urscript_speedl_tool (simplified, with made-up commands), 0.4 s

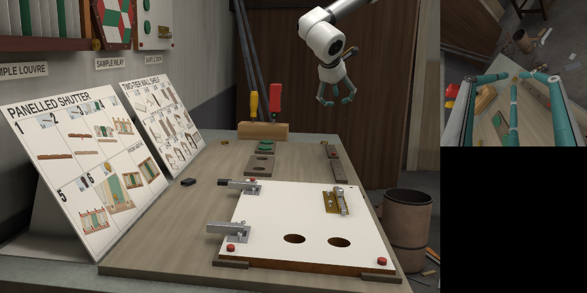R 381 161 1354, 34 62 71, 2 75 -66, 28, tips 0 -20 200, 18 10 199, -18 11 200. Base. Camera 360, 0 23 97, 100 -1 0

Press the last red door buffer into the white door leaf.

speedl(in_tool([0.023, 0.011, 0.036, -0.40, -0.06, -0.22]), a=5)
rq_move(213)
set_thumb([0.000, 0.000, 0.000])
set_index([0.000, 0.000, 0.000])
set_middle([0.000, 0.000, 0.000])
set_base([0.000, 0.000, 0.000])
